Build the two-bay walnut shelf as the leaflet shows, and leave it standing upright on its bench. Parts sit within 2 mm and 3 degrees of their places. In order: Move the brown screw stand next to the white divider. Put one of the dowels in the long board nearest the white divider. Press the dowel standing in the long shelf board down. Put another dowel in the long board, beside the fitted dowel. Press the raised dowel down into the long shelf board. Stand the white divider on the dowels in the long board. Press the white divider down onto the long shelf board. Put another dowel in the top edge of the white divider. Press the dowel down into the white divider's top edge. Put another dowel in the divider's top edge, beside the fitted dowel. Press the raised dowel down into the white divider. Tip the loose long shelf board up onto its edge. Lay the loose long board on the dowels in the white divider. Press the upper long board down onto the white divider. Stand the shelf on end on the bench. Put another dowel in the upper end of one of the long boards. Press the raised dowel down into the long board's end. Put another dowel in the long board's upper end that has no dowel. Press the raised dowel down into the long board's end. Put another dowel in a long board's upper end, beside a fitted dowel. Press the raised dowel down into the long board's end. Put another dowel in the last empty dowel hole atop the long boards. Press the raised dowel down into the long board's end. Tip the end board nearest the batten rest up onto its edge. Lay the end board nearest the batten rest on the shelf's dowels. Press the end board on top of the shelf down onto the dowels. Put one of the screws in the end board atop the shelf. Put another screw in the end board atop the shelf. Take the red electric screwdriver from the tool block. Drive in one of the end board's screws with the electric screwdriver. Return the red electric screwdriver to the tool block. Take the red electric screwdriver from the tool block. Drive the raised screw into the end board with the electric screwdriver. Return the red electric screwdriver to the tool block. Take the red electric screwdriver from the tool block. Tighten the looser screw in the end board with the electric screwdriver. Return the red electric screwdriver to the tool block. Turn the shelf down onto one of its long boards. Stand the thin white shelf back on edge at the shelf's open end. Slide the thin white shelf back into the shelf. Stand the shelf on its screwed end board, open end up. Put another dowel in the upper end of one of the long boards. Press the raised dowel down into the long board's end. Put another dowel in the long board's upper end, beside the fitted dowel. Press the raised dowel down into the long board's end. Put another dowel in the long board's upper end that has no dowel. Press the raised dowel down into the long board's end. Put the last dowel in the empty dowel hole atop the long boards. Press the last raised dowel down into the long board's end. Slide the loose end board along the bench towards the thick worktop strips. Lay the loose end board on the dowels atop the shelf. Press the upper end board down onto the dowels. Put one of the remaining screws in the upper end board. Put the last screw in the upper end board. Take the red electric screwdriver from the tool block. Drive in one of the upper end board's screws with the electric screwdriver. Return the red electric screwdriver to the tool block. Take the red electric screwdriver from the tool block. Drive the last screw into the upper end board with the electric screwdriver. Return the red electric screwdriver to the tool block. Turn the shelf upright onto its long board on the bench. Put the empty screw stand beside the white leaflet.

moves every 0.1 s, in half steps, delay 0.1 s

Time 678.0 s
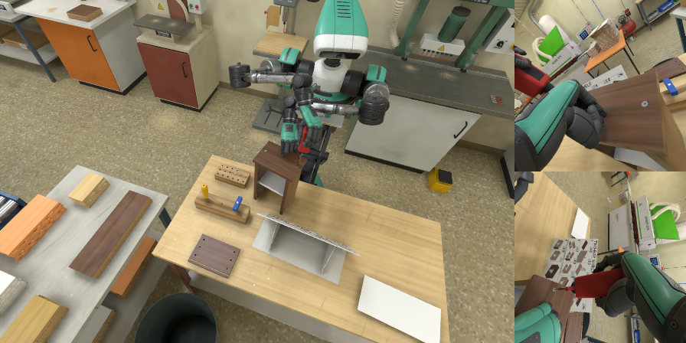C552 R555681426472592471569498427028t505528622i529574626m501568624r488563621l472567609e488665505 L538717440496594466506534594000t521456580i517449625m506456575r490460566l478461560e619663450

Rt524546473i491461485r500496499
R491508489r500495499
Rr500499500
R491510491r500505501
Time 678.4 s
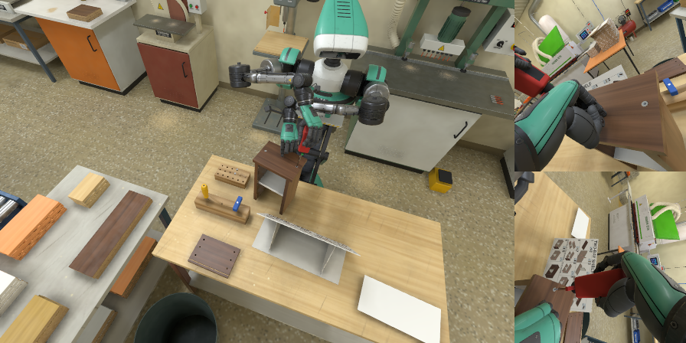C552 R555681426472592471569498427028t505528622i528575626m501568624r488559620l472567609e488665505 L538717440496594466506534594000t521456580i517449625m506456575r490460566l478461560e619663450

hold
R491512491i492460484r500502501
Rr500494498 Li500500499
R491514489
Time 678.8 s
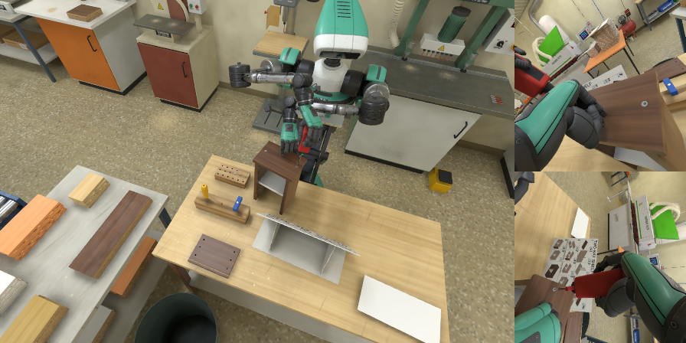C552 R555681426472592471569498427029t505528622i528575626m501568624r488563621l472567609e488665505 L538717440496594466506534594000t521456580i517449625m506456575r490460566l478461560e619663450

Ri493461485m503488496r500500499
Rm503487495r500506502
hold
Rr500496499
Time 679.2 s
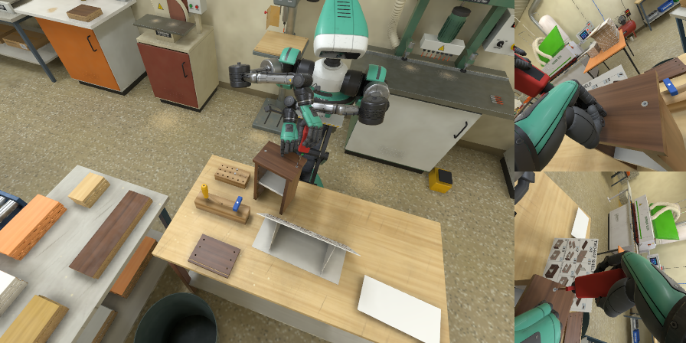C552 R555681426472591471569498427029t505528622i527576626m502569624r488563621l472567609e488665505 L538717440496594466506534594000t521456580i517449625m506456575r490460566l478461560e619663450

hold
hold
Rr500504501
Rr500507502
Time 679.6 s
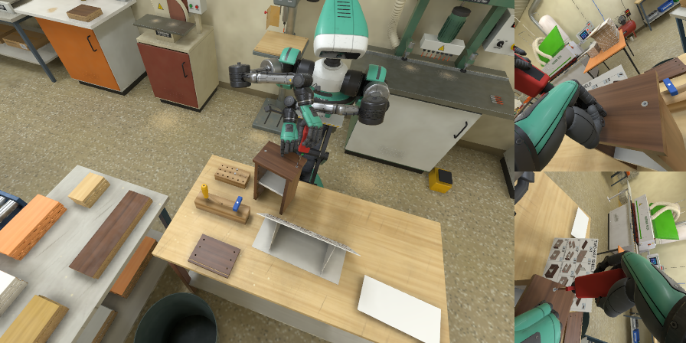C552 R555681426472591471569498427029t505528622i527576626m502569624r488558619l472567609e488665505 L538717440496594466506534594000t521456580i517449625m506456575r490460566l478461560e619663450

Rr500504501 Li500501499
Rr500496499
hold
hold
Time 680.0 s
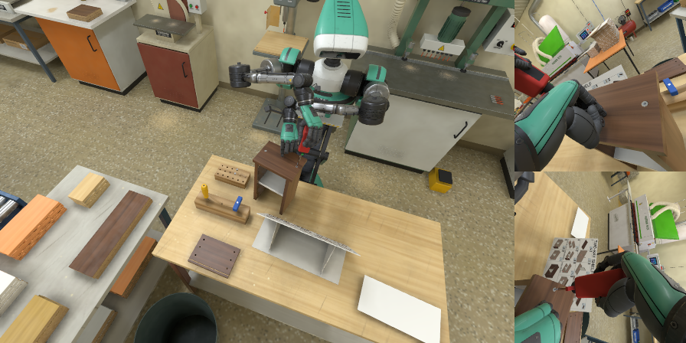C552 R555681426472591471569498427029t505528622i527576626m502569624r488561620l472567609e488665505 L538717440496594466506534594000t521456580i517449625m506456575r490460566l478461560e619663450

Ri493460485r500503501
Rr500506502 Li500501499
hold
Rt524546474r500499500
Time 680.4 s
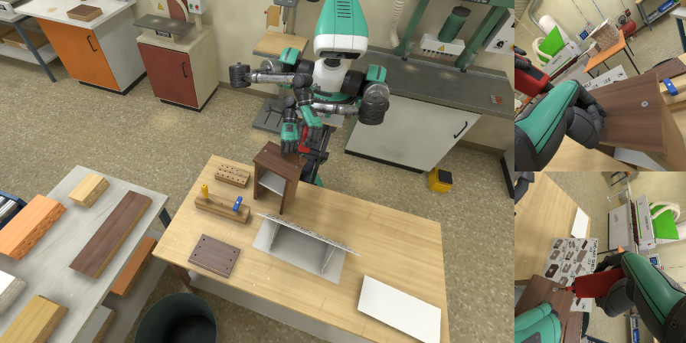C552 R555681426472591471568498427029t505528622i527576626m502569624r488563621l472567609e488665505 L538717440496594466506534594000t521456580i517449625m506456575r490460566l478461560e619663450

Rr500495498 Li500501499
hold
Rr500501500
hold
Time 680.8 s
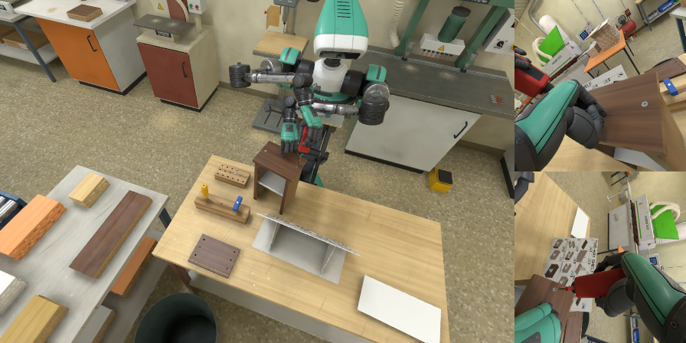C552 R555681426472591471568498427029t506528622i527576626m502568624r488559620l472567609e488665505 L538717440496594466506534594000t521456580i517449625m506456575r490460566l478461560e619663450

hold
R493510491r500498500
R495508491
R497504492
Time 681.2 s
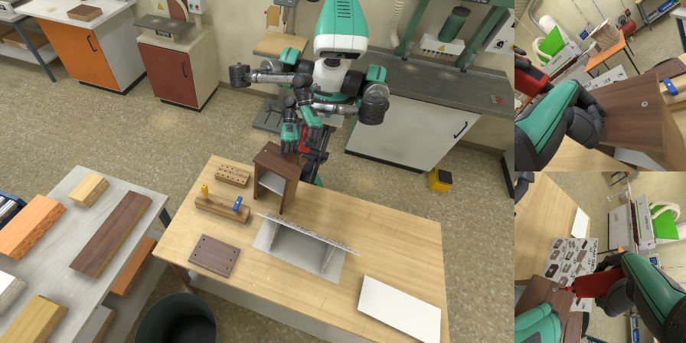C552 R555681426472591471568498427029t506528622i527576626m502568624r488561621l472567609e489665505 L538717440496594466506534594000t521456580i517449625m506456575r490460566l478461560e619663450

R497502494r500504501
hold
R495502491 Li500501499
Rr500498499
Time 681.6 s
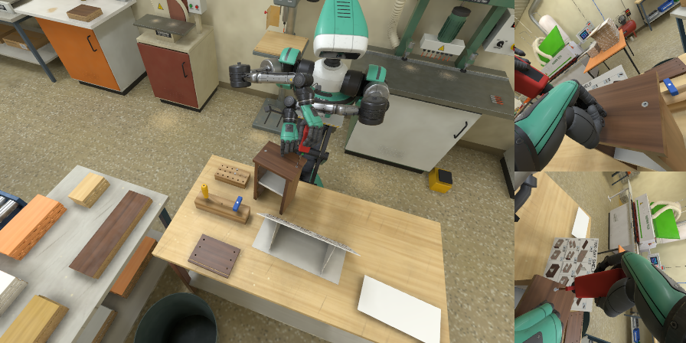C552 R555681426471592472568499427029t506528622i527576626m502568624r488564621l472567609e489665505 L538717440496594466506534594000t521456580i517449625m506456575r490460566l478461560e619663450

Rr500495498 Li500501499
Rt523544476i493462486m502488496
R493502491500504502500t523538482i493465489m502490497r500499500
R493502491500498500500t523531487i493469491m501493498r500503501
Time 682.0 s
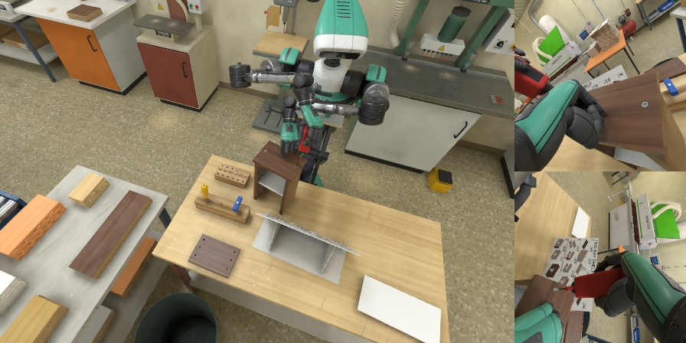C552 R555681426471592472569499427029t507528622i527576626m502568624r488559620l472567609e489665505 L538717440496594466506534594000t521456580i517449625m506456575r490460566l478461560e619663450

R491502491502494500500t522525492i492473493m501495498r500504501
R491502491502490500500t519521494i492475494m501496499r500503501
R489502490500490498500t518519495i493477495m501497499r500500501
R489504490501490496500t517518495i494478495m501498499r500499500
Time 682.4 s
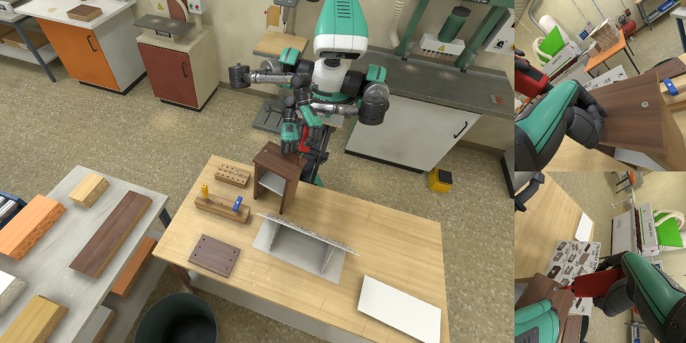C552 R555681426474592470575500434031t510525623i525576626m502567624r488563621l472567609e488666505 L538717440496594466506534594000t521456580i517450625m506456575r490460566l478461560e619663450

R491504493501488496500t515517495i494480495
R491504491501488496500t514516496i495480496m501499500r500501500
R491504491501488496500i495481496m501500500e493504507
R491504491501488496500t512515497
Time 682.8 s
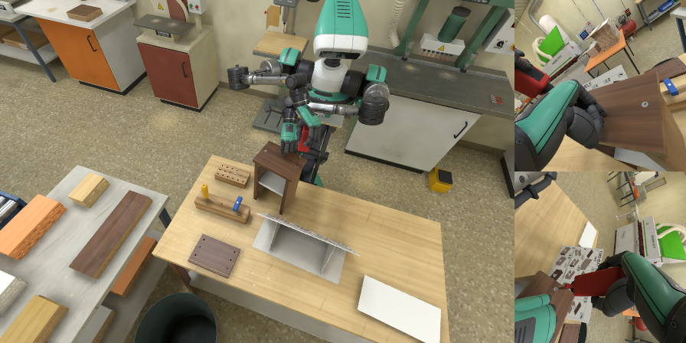C552 R554680426479593468582499443032t513525623i524577626m502567624r488563621l472567609e487668506 L538717440496594466506534594000t521456580i517449625m506456575r490460566l478461560e619663450

R491504491501488496500t511514497 Li500500499
R491504491501488496500
Ri496481496m501501500
Rt508513497
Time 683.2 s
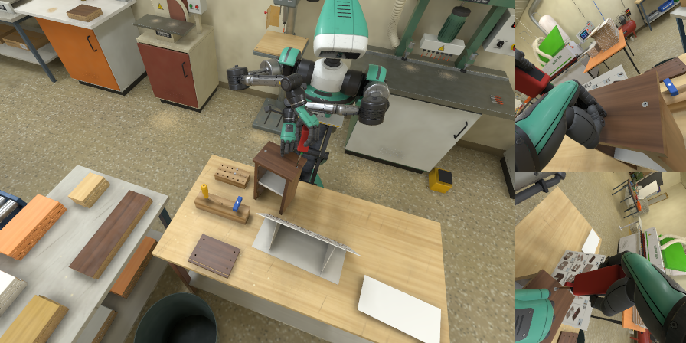C552 R553680426484593467587498451032t516525623i523577626m502566624r488563621l472567609e486669506 L538717440496594466506534594000t521456580i517449625m506456575r490460566l478461560e619663450

hold
hold
R495498491t507512498i496482496
R495492491t507511498m501502500
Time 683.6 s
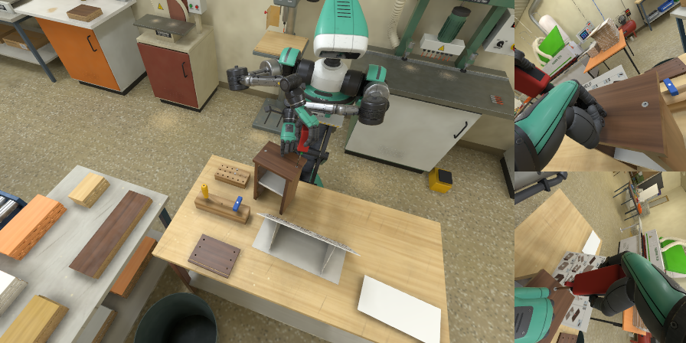C552 R553680426484593467587498451032t516525623i523577626m502566624r488563621l472567609e486669506 L538717440496594466506534594000t521456580i517449625m506456575r490460566l478461560e619663450

R495484491500500498500
R497478492t506512498i497483497m501501500
R497466494t504514497
R497468496t498513497i500485497 Li500499500
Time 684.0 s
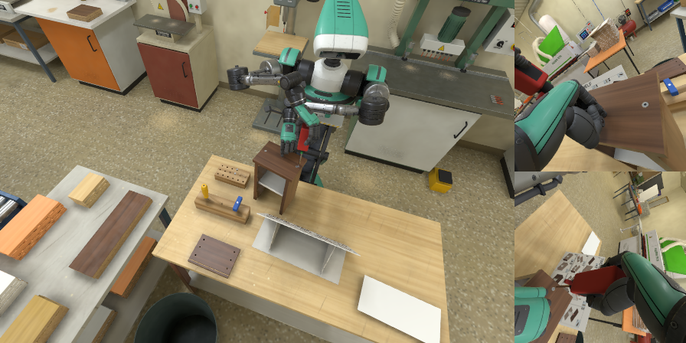C552 R553677425484593467588498452034t522522624i520575626m503567624r488563621l472567609e487667505 L538717440496594466506534594000t521456580i517450625m506456575r490460566l478461560e619663450

R495478493500502500500
Rt496513498
R495500493
hold
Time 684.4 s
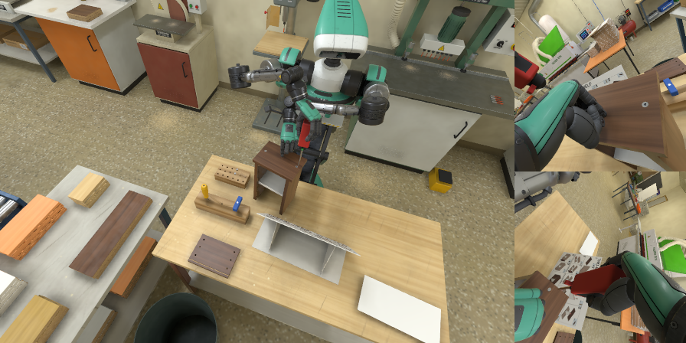C552 R553673426484593467587498451034t519522625i521575626m503567624r488563621l472567609e488666505 L538717440496594466506534594000t521456580i517450625m506456575r490460566l478461560e619663450

Rt498513497i499484497m501501500 L499538496
L498524498
L500506498i500499500
L500486498
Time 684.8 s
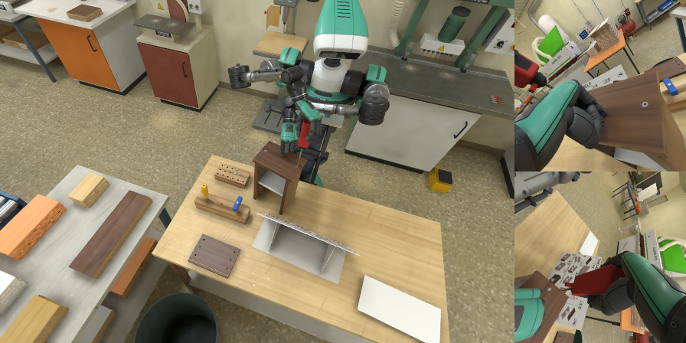C552 R553673425484593467587498451035t517522625i521575626m504568624r488563621l472567609e488666505 L538717440497594467507533594000t521456580i517449625m506456575r490460566l478461560e620662450

L500464500
L501448504i500498500
L501448504i500499500
L501468504i500499500
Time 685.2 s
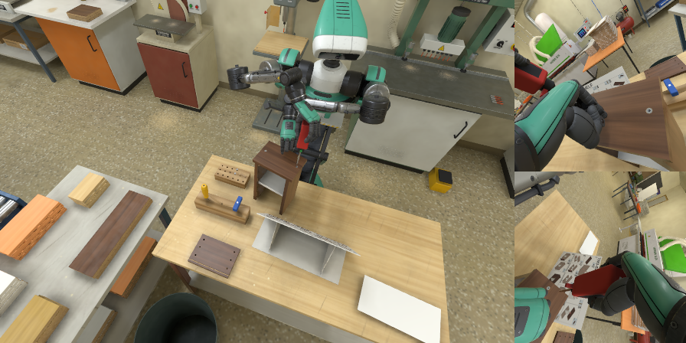C552 R553673425484593467587498451035t517522625i521575626m504568624r488563621l472567609e488666505 L538710440498595469508531595000t521456580i517453624m506456575r490460566l478461560e621658450

R500500500 Li500499500
Rt499513497i499485497 Li500499500
Li500499500
Li500499500
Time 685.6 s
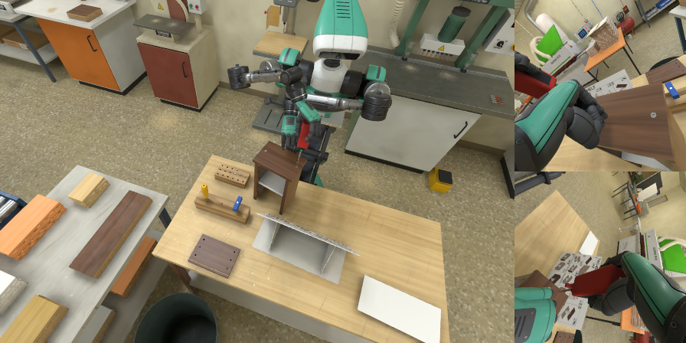C552 R553673425484593467587498451035t516522624i521575626m504568624r488563621l472567609e488666505 L538707440498595469507531595000t521456580i518454624m506456575r490460566l478461560e621657451

Li500499500
R494486501 L513498496
R482468500 L533494482i499500500
R456466494502502498500 L557490467
